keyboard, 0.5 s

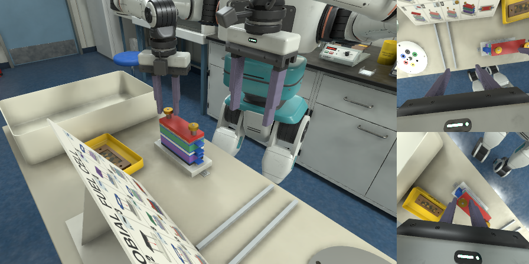R -87 357 646, 0 100 0, 98 0 -19, 37. L 114 262 469, 0 100 0, -66 0 75, 78. Base. Camera 499, 0 56 83, 100 -1 0

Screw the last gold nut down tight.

R> q12 x37
